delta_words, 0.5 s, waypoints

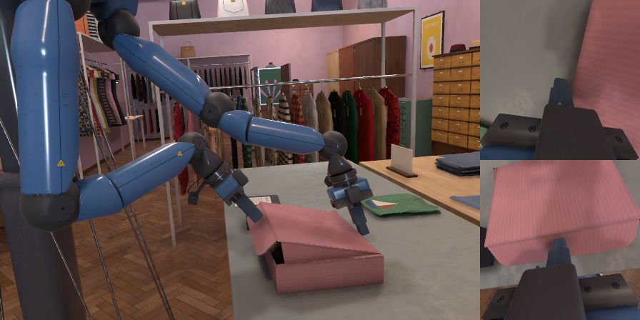R 18 302 848, 61 79 5, 7 0 -100, 0. L 284 365 869, 28 94 -18, -96 27 -7, 0. Base. Camera 430, -1 19 98, 100 7 0

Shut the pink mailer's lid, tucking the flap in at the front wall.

R left 16 down 15 near 2 L left 4 tipaway 0 B500500500
